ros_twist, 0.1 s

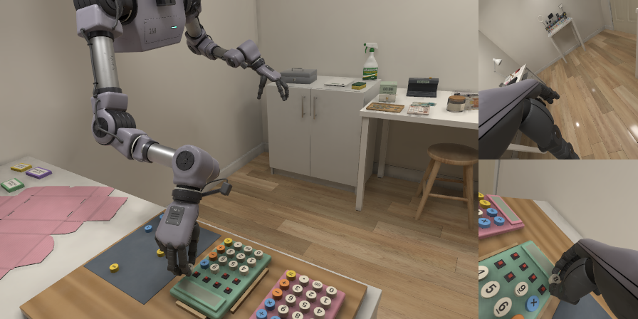R 434 -545 78, -1 0 -100, 6 -100 0, 14, tips 15 32 124, 22 62 126, 5 60 124, -12 42 57, -28 39 52. L 325 366 202, 0 0 -100, -100 0 0, 96, tips 15 12 123, 26 -105 124, 5 -106 125, -16 -106 122, -40 -102 103. Base. Camera 800 -1012 588, -39 82 -42, 91 40 -8

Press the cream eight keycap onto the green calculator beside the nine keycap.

right_twist: {linear: {x: 0.117, y: 0.050, z: 0.004}, angular: {x: -0.01, y: 0.03, z: 0.65}}
right_gripper: {position: 0.000}
right_thumb: {thumb_x: 0.000, thumb_y: 0.000, thumb_z: 0.000}
right_index: {index_x: 0.000, index_y: 0.000, index_z: 0.000}
right_middle: {middle_x: 0.000, middle_y: 0.000, middle_z: 0.000}
right_ring: {ring_x: 0.000, ring_y: 0.000, ring_z: 0.000}
right_little: {little_x: 0.000, little_y: 0.000, little_z: 0.000}
left_twist: {linear: {x: 0.000, y: 0.000, z: 0.000}, angular: {x: 0.00, y: 0.00, z: 0.00}}
left_gripper: {position: 0.096}
left_thumb: {thumb_x: 0.000, thumb_y: 0.000, thumb_z: 0.000}
left_index: {index_x: 0.000, index_y: 0.000, index_z: 0.000}
left_middle: {middle_x: 0.000, middle_y: 0.000, middle_z: 0.000}
left_ring: {ring_x: 0.000, ring_y: 0.000, ring_z: 0.000}
left_little: {little_x: 0.000, little_y: 0.000, little_z: 0.000}
cmd_vel: {linear: {x: 0.000, y: 0.000}, angular: {z: 0.00}}
